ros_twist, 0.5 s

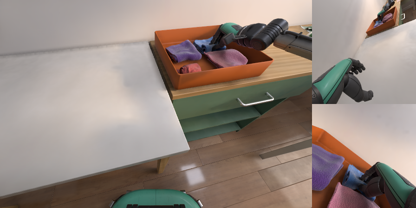R 778 -274 836, 50 10 -86, 84 17 51, 4, tips 15 35 125, 22 54 127, 1 53 126, -13 49 122, -28 49 110. L 414 470 931, 12 -9 -99, -82 55 -15, 66, tips 15 -6 124, 21 -88 125, 4 -88 125, -12 -88 121, -27 -88 110. Base. Head 0 32. Camera 244 0 1089, 60 0 -80, 0 -100 0

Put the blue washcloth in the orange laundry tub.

right_twist: {linear: {x: 0.018, y: -0.001, z: 0.000}, angular: {x: 0.02, y: -0.11, z: 0.07}}
right_gripper: {position: 0.000}
right_thumb: {thumb_x: 0.000, thumb_y: 0.000, thumb_z: 0.000}
right_index: {index_x: 0.000, index_y: 0.000, index_z: 0.000}
right_middle: {middle_x: 0.000, middle_y: 0.000, middle_z: 0.000}
right_ring: {ring_x: 0.000, ring_y: 0.000, ring_z: 0.000}
right_little: {little_x: 0.000, little_y: 0.000, little_z: 0.000}
left_twist: {linear: {x: 0.000, y: 0.000, z: 0.000}, angular: {x: 0.00, y: 0.00, z: 0.00}}
left_gripper: {position: 0.066}
left_thumb: {thumb_x: 0.000, thumb_y: 0.000, thumb_z: 0.000}
left_index: {index_x: 0.000, index_y: 0.000, index_z: 0.000}
left_middle: {middle_x: 0.000, middle_y: 0.000, middle_z: 0.000}
left_ring: {ring_x: 0.000, ring_y: 0.000, ring_z: 0.000}
left_little: {little_x: 0.000, little_y: 0.000, little_z: 0.000}
cmd_vel: {linear: {x: 0.000, y: 0.000}, angular: {z: 0.000}}
head: {pan: 0.00, tilt: 0.00}
